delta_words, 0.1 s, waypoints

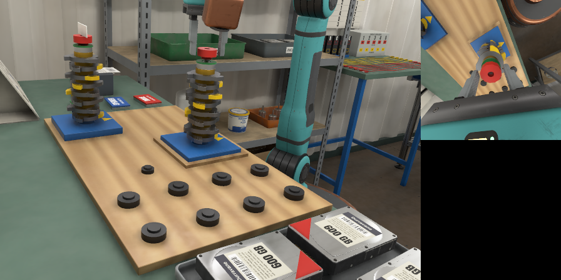R 4 141 876, 0 100 0, 96 0 28, 54. Camera 1255, 3 38 93, 100 -8 0

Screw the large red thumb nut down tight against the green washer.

R right 0 ccw 36
